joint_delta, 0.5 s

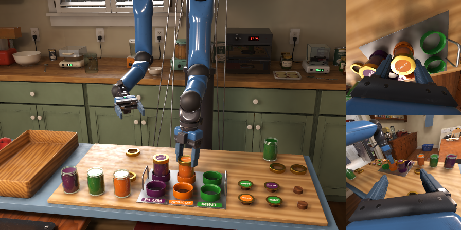R joints -30 -4 84 86 -40 87, 429 154 184, 33 93 -17, 94 -33 0, 86. L joints 41 13 81 3 -90 -31, 436 507 99, 10 2 -99, -16 99 0, 59. Torso joints 832. Base. Camera 1239 1387 731, -60 -71 -36, -76 65 -2

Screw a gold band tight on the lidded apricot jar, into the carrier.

L500499499500500500515 B500500500
